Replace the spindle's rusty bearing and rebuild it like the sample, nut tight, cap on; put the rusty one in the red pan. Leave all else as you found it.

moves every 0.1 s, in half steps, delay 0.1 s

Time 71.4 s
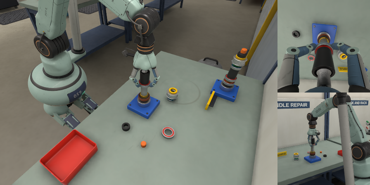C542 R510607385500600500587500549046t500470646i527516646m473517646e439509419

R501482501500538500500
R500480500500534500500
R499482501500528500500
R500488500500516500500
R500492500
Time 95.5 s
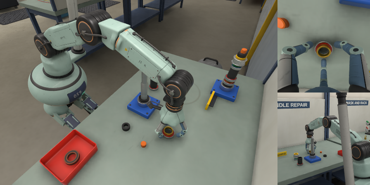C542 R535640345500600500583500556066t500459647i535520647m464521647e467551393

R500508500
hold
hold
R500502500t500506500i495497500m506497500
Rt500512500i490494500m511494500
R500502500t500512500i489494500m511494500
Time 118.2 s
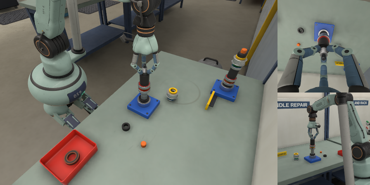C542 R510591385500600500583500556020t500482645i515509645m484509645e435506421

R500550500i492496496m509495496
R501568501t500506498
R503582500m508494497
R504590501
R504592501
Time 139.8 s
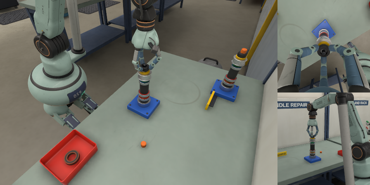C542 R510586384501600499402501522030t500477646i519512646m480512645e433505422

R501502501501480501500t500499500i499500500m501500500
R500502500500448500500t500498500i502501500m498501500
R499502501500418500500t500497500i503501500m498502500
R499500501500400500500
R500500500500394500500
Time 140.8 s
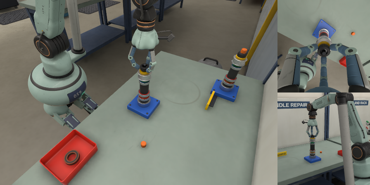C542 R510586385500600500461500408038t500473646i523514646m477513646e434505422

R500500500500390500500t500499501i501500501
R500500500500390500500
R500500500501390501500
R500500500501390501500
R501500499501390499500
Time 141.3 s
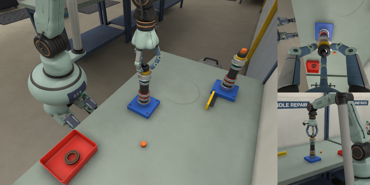C542 R510586385500600500559500419040t500472647i524514647m476514647e434505422

R500500500501390499500
R500500500500390500500
R500500500500390500500
R500500500500390500500
R500500500500390500500
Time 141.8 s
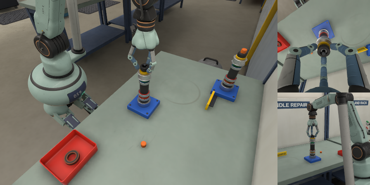C542 R510586385500600500599500511040t500472647i525514647m476514647e434505422

R500500500500390500500
R500500500500390500500
R500500500500390500500
R500500500500390500500
R500500500500390500500
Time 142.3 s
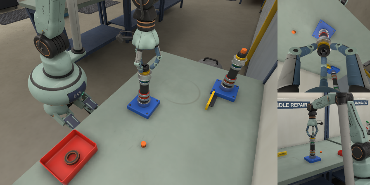C542 R510586385500600500542500591040t500472647i525514647m476514647e434505422

R500500500501390499500
R500500500501390499500
R500500500499390499500
R500500500499398499500
R500500500500434500500
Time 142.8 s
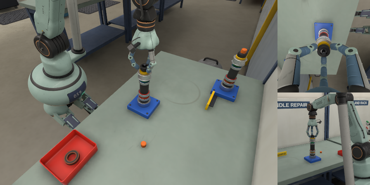C542 R510586385500600500443500582040t500472647i525514647m476514647e434505422

R500500500
hold
hold
Rt500506500i495497500m505497500
hold
Rt500506500i495497500
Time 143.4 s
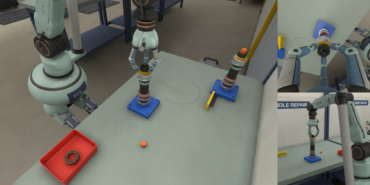C542 R510586385500600500422500563039t500473647i524514647m476514647e434505422

Rt500501500i495497500m505497500
Rt500505498i494497498m505497498
Rt500510496i489494495m510494495
Rt500513494i485492492m514492492
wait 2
Ri487492493
R499500501500526500500
R499500501500574500500
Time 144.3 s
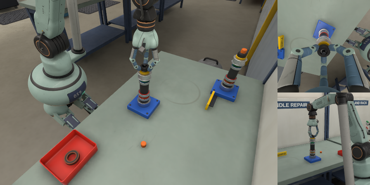C542 R510586385500600500422500563029t500477647i520512647m480511646e434505422

R500498500500608500500
R500498500500618500500
R500500500500618500500
R499500501500618500500
R499498501500620500500
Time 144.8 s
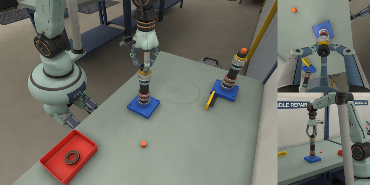C542 R510586385500600500503500600029t500477646i520511647m481512646e434505422

R500498500501620501500
R500500500501620501500m512491494
R499500501500620500500
R499498501500620500500
R499498501500618500500
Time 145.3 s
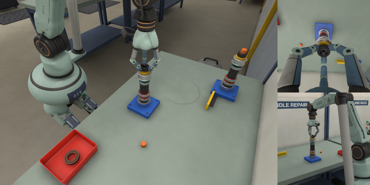C542 R510586385500600500592500540029t500477646i520511646m481512646e434505422

R500500500500620500500
R500500500500618500500
R500498500500620500500
R499498501500620500500
R499500501500620500500
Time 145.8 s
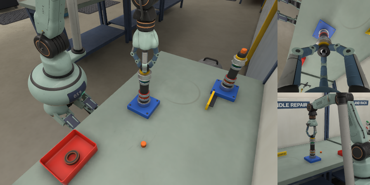C542 R510586385500600500577500436029t500477646i520511646m480512646e434505422

R500500500500618500500
R500498500500620500500
R500498500500620500500
R500500500500620500500
R500500500500620500500
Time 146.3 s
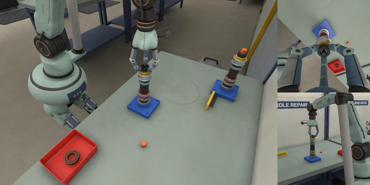C542 R510586385500600500475500403029t500477646i520511646m481512646e434505422

R500498500500620500500
R500498500500618500500
R500500500500618500500
R499500501500620500500
R500498500500594500500
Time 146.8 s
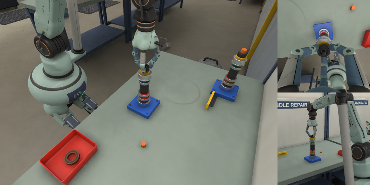C542 R510587385500600500402500480029t500477646i520511646m481512646e434505422

R500498500500546500500t500511496i485493493m512490494
hold
hold
hold
hold
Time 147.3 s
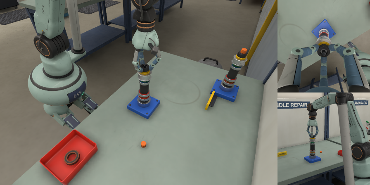C542 R510587385500600500402500522029t500477647i520511646m480511646e434505422

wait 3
R499498501500494500500t500506498i493496497m506495497
R499498501500480500500t500499500i499500500m501500500
R500498500500448500500t500498500i502501500m498501500
R501498501500418500500t500496500i504502500m497503500
R500498500500396500500m497503500
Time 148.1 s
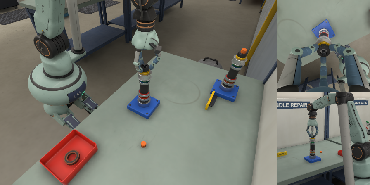C542 R510586385500600500400500503033t500475647i520513647m479511647e434505422

R500500500500386500500
R500500500500380500500t500499500
R500500500500382500500i501500500
R500500500500382500500
R500502500500380500500
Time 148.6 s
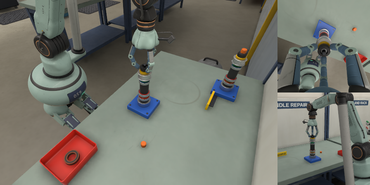C542 R510586385500600500448500415039t500472647i524514647m476514647e434505422

R500502500500380500500
R500500500500380500500
R500498500500380500500
R500500500500382500500
R500500500500382500500
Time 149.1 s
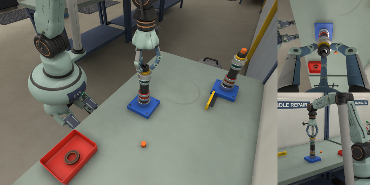C542 R510586385500600500555500417040t500472647i524514647m476514647e434505422

R500500500500382500500
R500500500500380500500
R500500500501380501500
R500500500501382501500
R500500500500382500500
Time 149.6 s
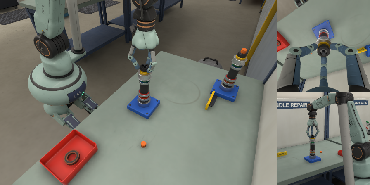C542 R510586385500600500599500513040t500472647i524514647m476514647e434505422

R500500500501380499500
R500500500500380500500
R500500500499382499500
R500500500500380500500
R499500501500380500500
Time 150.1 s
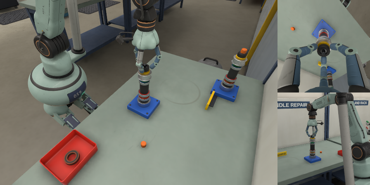C542 R510586385500600500532500595040t500472647i524514647m476514647e434505422

R500500500501380499500
R500500500501380499500
R500500500500388500500
R500500500500432500500
R500500500500476500500
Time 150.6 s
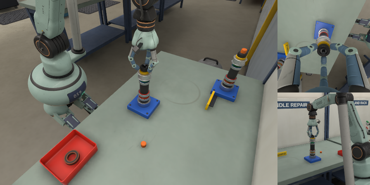C542 R510586385500600500429500571040t500472647i524514647m476514647e434505422

hold
hold
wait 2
Rt500506500i495498500m505497500
hold
Rt500506500i495498500
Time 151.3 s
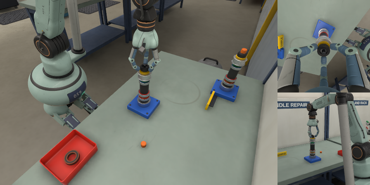C542 R510586385500600500422500563038t500473647i524514647m476514647e434505422

Rt500501500i495497500m505497500
Rt500505498i495497498m505497498
Rt500510496i490494495m510494495
Rt500514494i486492492m514492492
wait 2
Rt500512495i487492494
R500500500500526500500m513492494
R500500500500574500500
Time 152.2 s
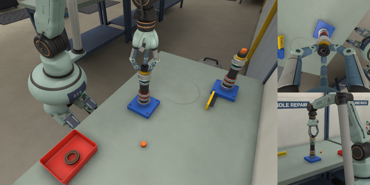C542 R510586385500600500422500563029t500477647i520512646m481511646e434505422

R500500500500608500500
R500500500500618500500
R499500501500620500500
R499500501500620500500
R499500501501620501500
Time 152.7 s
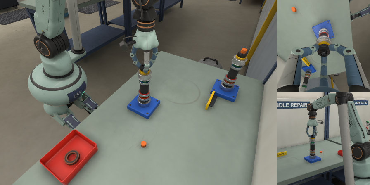C542 R510586385501600500503500600029t500477647i520511646m481511646e434505422

R499500501501620501500
R499500501499618501500
R499500501499618501500
R499500501501618501500
R499500501501620501500
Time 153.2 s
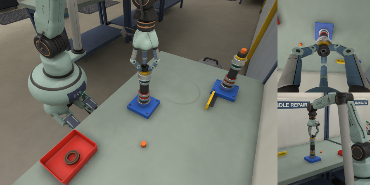C542 R510586385500600499591500541029t500477647i520512646m481511646e434505422

R499500501500620500500
R499500501500620500500
R499500501500620500500
R500500503500618500500
R500500503500618500500m512490493
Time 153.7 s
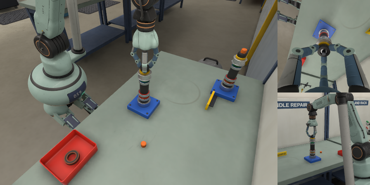C542 R510587385500600500576500435029t500477647i520512646m481512646e434505422

R500500500500620500500
R500500500500620500500
R501500501500620500500
R501500501500618500500
R500500500500620500500
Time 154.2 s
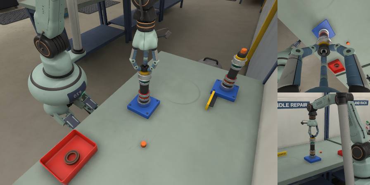C542 R510587385500600500475500403029t500477647i520512646m481511646e434505422

R500500500500620500500
R500500500500618500500
R500500500500618500500
R500500500500620500500
R500500500500594500500
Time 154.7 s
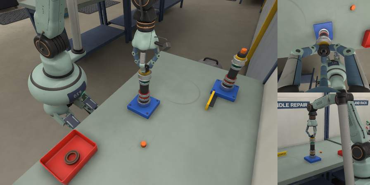C542 R510587385500600500402500480029t500477647i520512646m481511646e434505422

R500500500500544500500
hold
hold
R500500500500500500500
hold
R500500500500496500500t500506498i493495497m506495497
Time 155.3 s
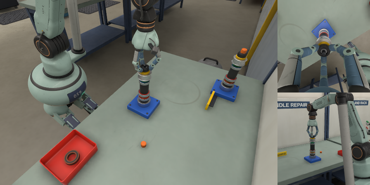C542 R510587385500600500402500522029t500477647i520512646m481511646e434505422

R500500500500488500500t500499500i499500500m501500500
R500500500500466500500t500498500i502501500m498501500
R500500500500434500500t500496500i504502500m497502500
R500500500500406500500i504501500m497503500
R500500500500390500500t500497500m498502500
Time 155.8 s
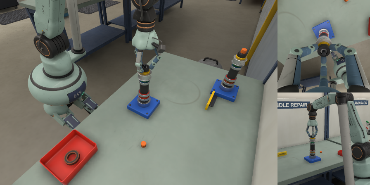C542 R510587385500600500401500486036t500474647i522514647m478512646e434505422

R500500500500382500500
R500500500500380500500
R500500500500380500500m499500500
R500500500500380500500
R500500500500382500500
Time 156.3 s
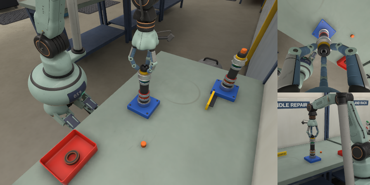C542 R510587385500600500469500405040t500471647i524514647m476514647e434505422

R500500500500382500500
R500500500500382500500
R500500500501380501500
R500500500501380501500
R500500500501382499500
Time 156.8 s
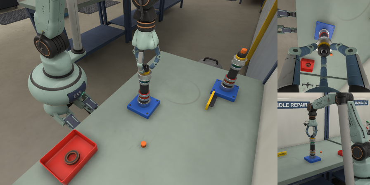C542 R510587385500600500572500431040t500471647i524514647m476514647e434505422

R500500500501380499500
R500500500500380500500
R500500500500380500500
R500500500500382500500
R500500500500382500500
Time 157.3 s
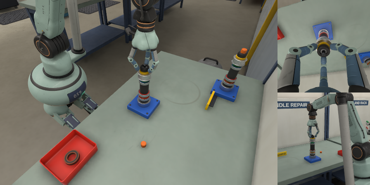C542 R510587385500600500594500535040t500471647i524514647m476514647e434505422

R500500500500380500500
R500500500500382500500
R500500500500380500500
R500500500501380499500
R500500500501380499500
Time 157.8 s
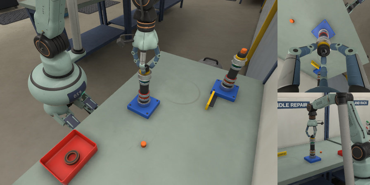C542 R510587385500600500509500600040t500471647i524514647m476514647e434505422

R500500500499382499500
R500500500499382499500
R500500500500406500500
R500500500500456500500
R500500500500488500500
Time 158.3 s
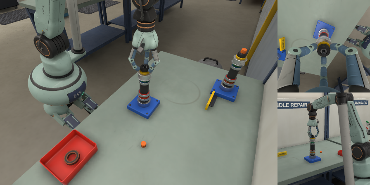C542 R510587385500600500423500564040t500471647i524514647m476514647e434505422

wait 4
R500502500
hold
hold
hold
Rt500506500i496497500m505498500
hold
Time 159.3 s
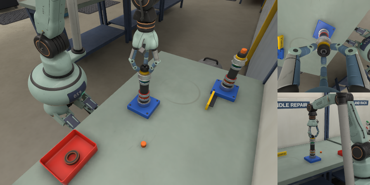C542 R510587385500600500422500563040t500471647i524514647m476514647e434505422

Rt500506500i495497500m505498500
Rt500501500i495497500m504497500
Rt500504498i496498498m503498498
Rt500508497i492495496m508495496
Rt500513495i487492493m513492493
Rt500513495i486492493m514492493
hold
Rm513492494
R500498500500526500500
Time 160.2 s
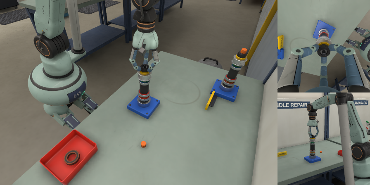C542 R510587385500600500422500563030t500477647i520512646m480512646e434505422

R500498500500574500500
R500500500500608500500
R500500500500618500500
R500498500500620500500
R499498501500620500500
